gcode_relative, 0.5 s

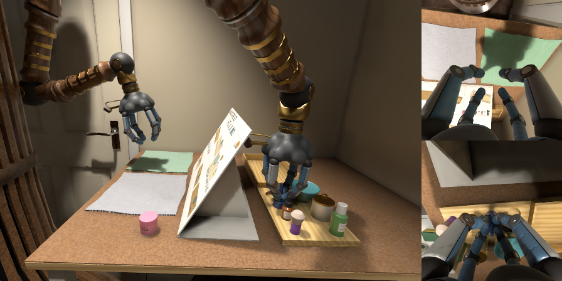R 799 -201 59, -1 0 -100, 85 53 0, 9, tips 0 -14 178, 14 0 179, 0 14 179, -14 0 178. L 393 141 138, 28 -1 -96, -64 74 -19, 52, tips 0 36 179, 36 0 179, 0 -36 179, -35 0 179. Base. Camera 505 -675 349, 17 95 -27, 99 -17 4

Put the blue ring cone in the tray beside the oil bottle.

T1 G91 G1 X-0.1 Y0.4 Z-4.8 A0.1 B-0.4 C0.0 S0.0
T2 G91 G1 X0.0 Y0.0 Z0.0 A0.0 B0.0 C0.0 S52.2
